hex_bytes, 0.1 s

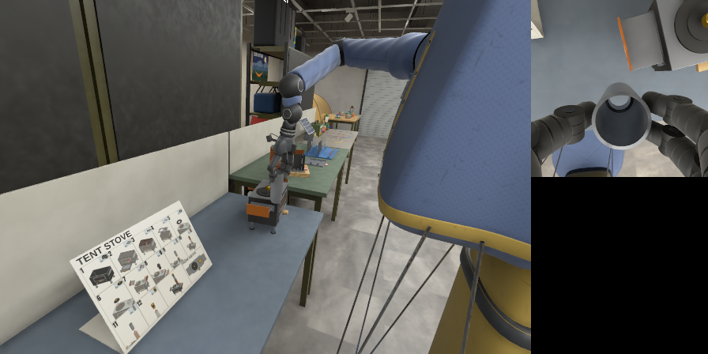R 68 358 1013, -14 99 9, 56 0 83, 40, tips 0 -32 176, 15 31 178, -15 31 178. Base. Camera 721, 2 34 94, 100 -5 0

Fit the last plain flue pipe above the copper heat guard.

8BA8DF754800800800D57800800800800800800800800800800800800
